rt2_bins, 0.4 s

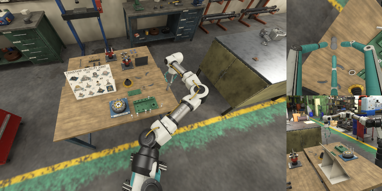R -38 -846 146, 0 0 -100, 79 62 0, 45, tips 0 -29 199, 25 14 200, -25 14 200. Base. Head -76 56. Camera 44 -82 987, 14 -54 -83, -97 -24 0

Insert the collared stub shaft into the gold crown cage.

0 129 126 111 128 128 128 189 128 128 128 128 128 128 128 128 128 128 128 128 128 128
